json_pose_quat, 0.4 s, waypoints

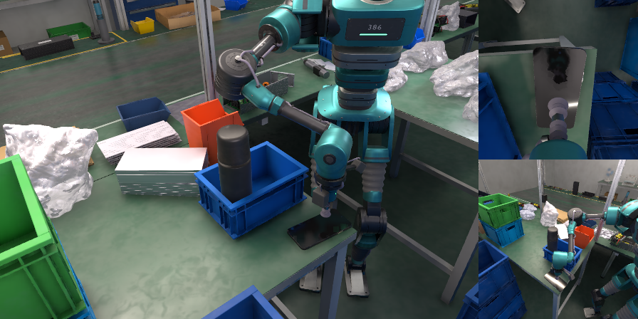R 444 -101 807, 1 -1 -100, 58 82 0, 40. Camera 1118 -160 1447, -80 -17 -58, -17 98 -5
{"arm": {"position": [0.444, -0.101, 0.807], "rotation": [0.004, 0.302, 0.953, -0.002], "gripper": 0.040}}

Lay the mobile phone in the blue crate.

{"arm": {"position": [0.463, -0.115, 0.771], "rotation": [0.000, 0.298, 0.955, 0.000], "gripper": 0.000}}
